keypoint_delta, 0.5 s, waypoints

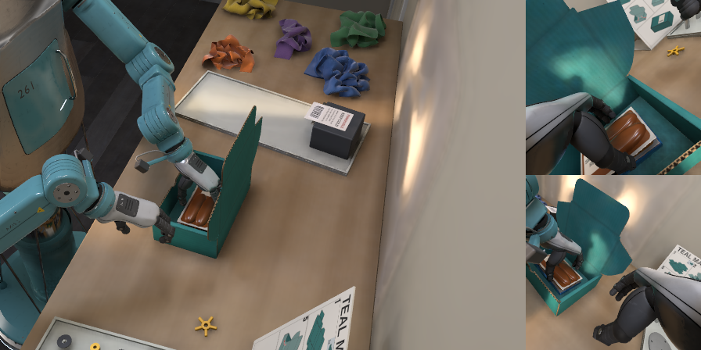R -171 877 677, 2 98 21, 100 0 -9, 59, tips 15 9 124, 21 84 126, 4 84 125. L -73 975 832, -2 100 -5, -95 0 31, 73, tips 15 -3 125, 21 -91 125, 4 -90 125. Base. Camera 1883, 5 72 69, 100 -7 0

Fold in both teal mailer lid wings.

R523501488500500514511500494t500497500i500504500m500504500 L499446513490499506511499496t500506500i500495500m500494500
